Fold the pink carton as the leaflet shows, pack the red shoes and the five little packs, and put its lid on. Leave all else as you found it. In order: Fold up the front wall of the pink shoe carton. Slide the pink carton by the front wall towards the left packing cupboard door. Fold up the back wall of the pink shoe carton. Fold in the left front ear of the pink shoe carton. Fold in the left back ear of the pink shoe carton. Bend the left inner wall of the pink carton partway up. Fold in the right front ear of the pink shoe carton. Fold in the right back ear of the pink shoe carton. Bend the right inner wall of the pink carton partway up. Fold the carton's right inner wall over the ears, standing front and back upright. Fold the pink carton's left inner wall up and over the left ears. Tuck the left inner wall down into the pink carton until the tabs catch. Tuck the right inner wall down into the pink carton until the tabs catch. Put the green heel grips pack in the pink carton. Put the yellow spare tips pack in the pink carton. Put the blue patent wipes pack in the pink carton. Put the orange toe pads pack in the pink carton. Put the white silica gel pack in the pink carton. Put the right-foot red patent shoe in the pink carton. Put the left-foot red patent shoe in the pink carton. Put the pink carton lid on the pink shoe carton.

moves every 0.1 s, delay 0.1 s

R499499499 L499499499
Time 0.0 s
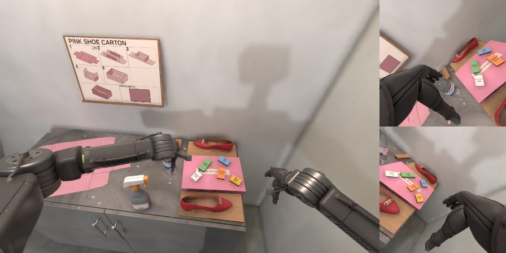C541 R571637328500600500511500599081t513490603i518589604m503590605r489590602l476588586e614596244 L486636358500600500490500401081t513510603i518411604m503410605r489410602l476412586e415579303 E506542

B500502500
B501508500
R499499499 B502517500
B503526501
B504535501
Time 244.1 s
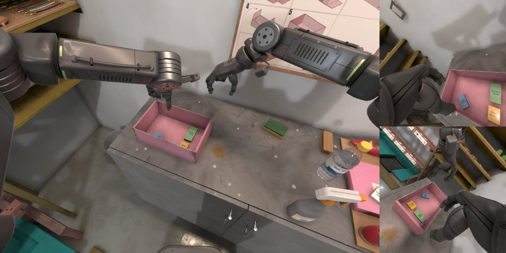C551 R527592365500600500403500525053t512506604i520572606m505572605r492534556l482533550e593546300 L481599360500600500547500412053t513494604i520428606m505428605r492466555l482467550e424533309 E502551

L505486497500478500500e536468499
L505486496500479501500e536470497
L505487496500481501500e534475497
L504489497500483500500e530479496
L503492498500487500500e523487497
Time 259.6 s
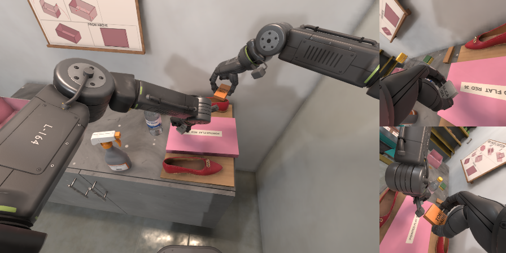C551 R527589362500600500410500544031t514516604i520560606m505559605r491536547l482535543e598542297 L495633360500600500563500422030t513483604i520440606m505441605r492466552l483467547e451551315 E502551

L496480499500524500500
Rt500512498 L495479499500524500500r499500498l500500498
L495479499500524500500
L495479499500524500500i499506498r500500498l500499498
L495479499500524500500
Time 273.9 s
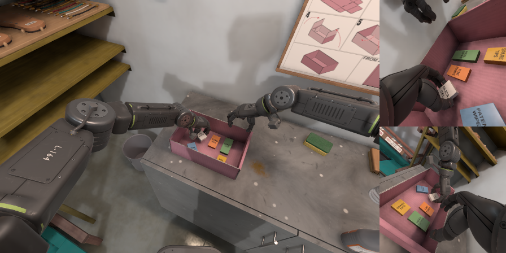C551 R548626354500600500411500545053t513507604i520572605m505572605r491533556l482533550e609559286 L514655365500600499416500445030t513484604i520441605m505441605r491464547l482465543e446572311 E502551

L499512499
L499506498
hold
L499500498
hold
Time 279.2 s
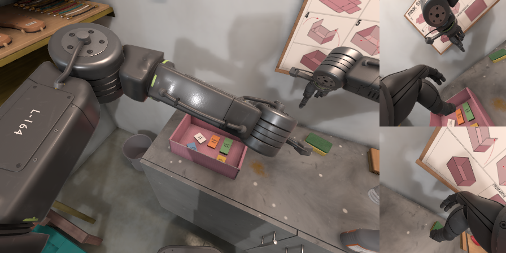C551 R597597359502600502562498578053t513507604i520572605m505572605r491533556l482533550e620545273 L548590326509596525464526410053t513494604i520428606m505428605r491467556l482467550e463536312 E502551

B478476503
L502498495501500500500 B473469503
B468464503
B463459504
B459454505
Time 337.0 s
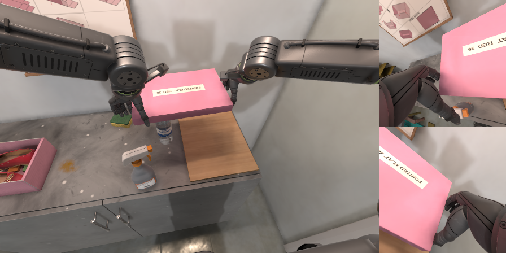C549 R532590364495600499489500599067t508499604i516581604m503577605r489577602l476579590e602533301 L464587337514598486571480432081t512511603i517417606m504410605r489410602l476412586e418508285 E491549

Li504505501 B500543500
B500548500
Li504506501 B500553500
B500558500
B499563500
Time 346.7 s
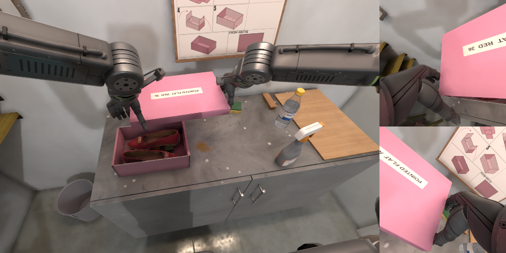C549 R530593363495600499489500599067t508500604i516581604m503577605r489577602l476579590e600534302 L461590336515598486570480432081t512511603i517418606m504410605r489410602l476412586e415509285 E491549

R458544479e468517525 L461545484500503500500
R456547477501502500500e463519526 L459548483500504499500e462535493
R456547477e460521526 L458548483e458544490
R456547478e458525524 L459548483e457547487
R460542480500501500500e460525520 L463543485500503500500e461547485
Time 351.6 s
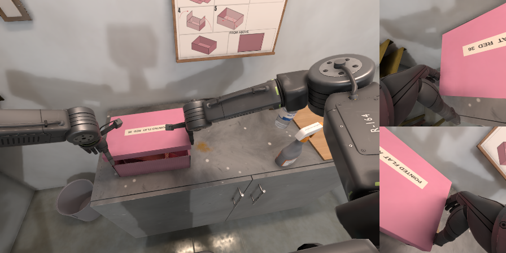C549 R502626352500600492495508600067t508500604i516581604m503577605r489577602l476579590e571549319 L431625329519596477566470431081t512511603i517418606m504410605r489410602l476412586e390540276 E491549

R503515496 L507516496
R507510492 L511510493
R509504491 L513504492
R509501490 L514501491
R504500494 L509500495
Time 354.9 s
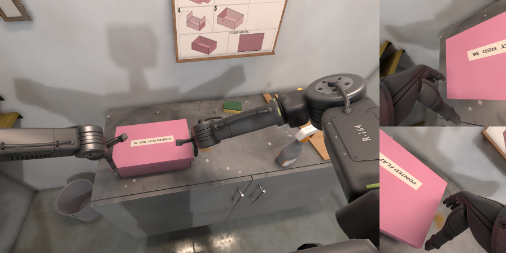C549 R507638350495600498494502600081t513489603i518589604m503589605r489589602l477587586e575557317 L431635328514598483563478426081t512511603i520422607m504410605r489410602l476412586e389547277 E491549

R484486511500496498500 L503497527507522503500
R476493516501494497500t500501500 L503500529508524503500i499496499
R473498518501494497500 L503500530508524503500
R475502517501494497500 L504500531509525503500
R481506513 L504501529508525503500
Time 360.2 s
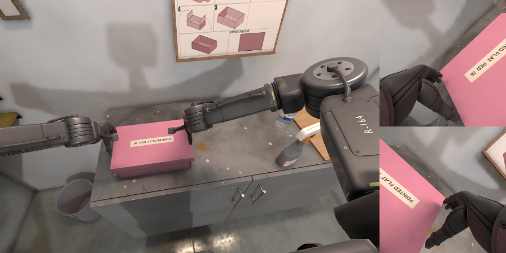C549 R502628355500600499485501599081t513491604i518589604m503583608r489590602l477587586e573549318 L429628343500600498513498401081t513510603i517411604m504418608r489410602l476412586e385548271 E491549

R529479483m500504499 L479479475
R519487489 L486487484e489500477
R511493494 Lm500499500
hold
hold
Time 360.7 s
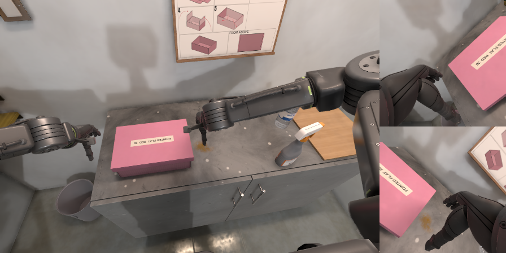C549 R512619349500600499485501599081t512490603i518589604m503590605r489590602l477587586e584544314 L421619335500600498513498401081t513510603i517411604m504411605r489410602l476412586e378545259 E491549

hold
hold
hold
hold
L501500499
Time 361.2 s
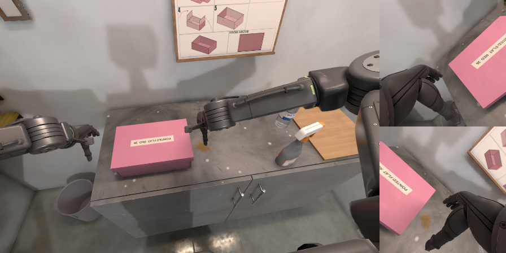C549 R513619349500600499485501599081t512490603i518589604m503590605r489590602l477587586e585543314 L420619334500600498513498401081t513510603i517411604m504410605r489410602l476412586e378545258 E491549

hold
hold
L501500499
hold
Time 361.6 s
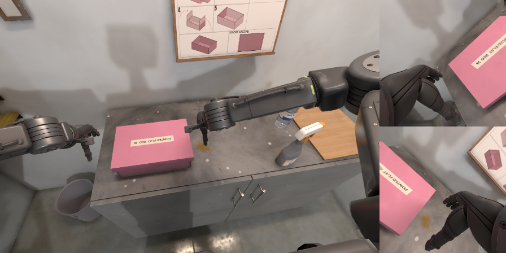C549 R513619349500600499485501599081t512490603i518589604m503590605r489590602l477587586e585543314 L420619334500600498513498401081t513510603i517411604m504410605r489410602l476412586e378545259 E491549

hold
hold
hold
hold
hold
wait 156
done
